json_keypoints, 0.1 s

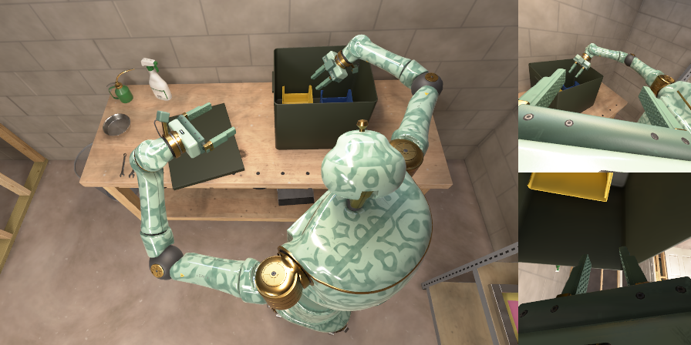R 505 -447 370, 41 53 -74, -89 41 -20, 44. L 423 77 670, -10 -99 -7, -99 9 8, 110. Camera -69 326 1327, 39 -29 -87, -68 -73 -6
{"right": {"points": [455.0, -511.0, 458.5, 533.1, -460.1, 376.4, 476.4, -433.8, 363.6]}, "left": {"points": [434.8, 195.8, 678.5, 358.2, 82.8, 675.4, 487.2, 70.5, 665.1]}}

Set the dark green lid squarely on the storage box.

{"right": {"points": [421.1, -504.1, 471.7, 501.9, -454.1, 391.9, 448.3, -420.5, 384.1]}, "left": {"points": [434.5, 195.9, 678.6, 358.0, 82.9, 675.5, 487.0, 70.7, 665.2]}}
